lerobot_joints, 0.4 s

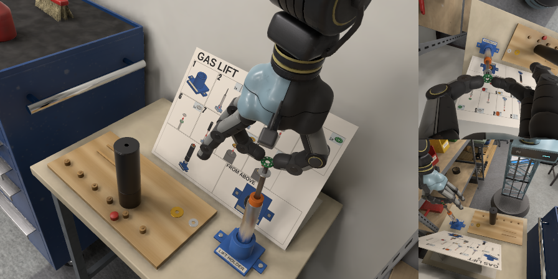R joints 50 48 37 83 -27 53 -119, 775 -342 1035, 12 5 -99, -35 94 0, 13, tips 0 -21 158, 30 96 176, 0 16 160, -30 95 176. Torso joints 562. Camera 414 -522 1393, 58 49 -65, 71 -69 11
{"j1.pos": 50.4, "j2.pos": 47.9, "j3.pos": 37.2, "j4.pos": 83.0, "j5.pos": -27.1, "j6.pos": 53.4, "j7.pos": -119.0, "grip.pos": 9, "thumb_x.pos": 0.0, "thumb_y.pos": -20.5, "thumb_z.pos": 158.3, "index_x.pos": 30.3, "index_y.pos": 95.7, "index_z.pos": 175.9, "middle_x.pos": 0.0, "middle_y.pos": 15.8, "middle_z.pos": 160.3, "ring_x.pos": -30.3, "ring_y.pos": 95.5, "ring_z.pos": 175.8, "t1.pos": 562.1}

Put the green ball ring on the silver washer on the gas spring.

{"j1.pos": 49.9, "j2.pos": 48.6, "j3.pos": 36.9, "j4.pos": 82.6, "j5.pos": -27.3, "j6.pos": 53.1, "j7.pos": -118.9, "grip.pos": 0, "thumb_x.pos": 0.0, "thumb_y.pos": -14.3, "thumb_z.pos": 154.8, "index_x.pos": 30.3, "index_y.pos": 95.8, "index_z.pos": 175.8, "middle_x.pos": 0.0, "middle_y.pos": 6.4, "middle_z.pos": 155.5, "ring_x.pos": -30.3, "ring_y.pos": 95.7, "ring_z.pos": 175.6, "t1.pos": 562.0}
